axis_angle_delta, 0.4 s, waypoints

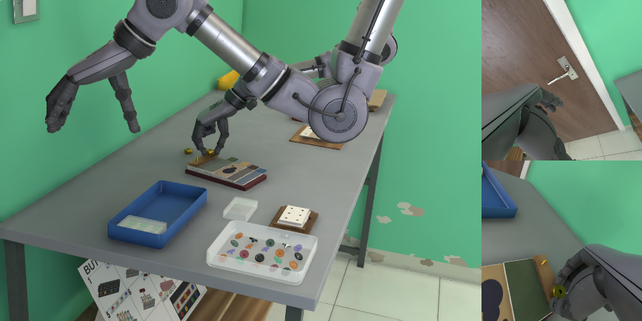R 348 -370 48, 0 -1 -100, 99 11 0, 17, tips 16 30 124, 22 63 126, 5 62 125, -12 42 56, -28 39 51. L 506 290 318, 0 0 -100, -100 0 0, 96, tips 15 12 123, 26 -105 124, 5 -106 125, -16 -106 122, -40 -102 103. Base. Camera 297 1235 626, -2 -94 -35, -100 0 6

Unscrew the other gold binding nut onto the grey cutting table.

right position: -0.2 -0.2 0.1; rotation: 0.01 0.01 1.00 48.0; gripper: 0.2; thumb: 0.0 1.2 -0.3; index: -0.1 -0.8 -0.3; middle: 0.0 -0.6 -0.3; ring: 0.0 0.0 0.0; little: 0.0 0.0 0.0
left position: 0.0 0.0 0.0
base: 0.0 0.0 0.0
